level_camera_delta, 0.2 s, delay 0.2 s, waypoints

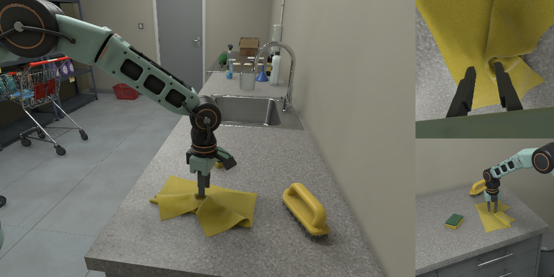R -8 438 576, 0 100 0, -34 0 -94, 28. Camera 464, 0 43 90, 100 0 0

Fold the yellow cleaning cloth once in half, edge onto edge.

R425423511500499500540
